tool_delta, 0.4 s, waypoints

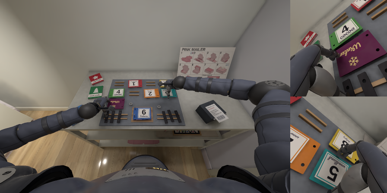R 170 563 490, 0 100 1, -3 -1 100, 95, tips 15 -8 124, 23 102 125, 6 102 125, -10 40 66, -21 39 59. L -261 576 347, -1 99 11, 9 11 -99, 95, tips 15 8 124, 23 -101 126, 7 -103 125, -10 -41 66, -21 -39 60. Base. Head 0 52. Camera 615, 0 79 61, 100 0 0

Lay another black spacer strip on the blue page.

R489510500500500499501t500500500i500500500m500499500r500500500l500500500 L500508497500500500501t500501500i500499500m500499500l500500500 B500500500 E500499
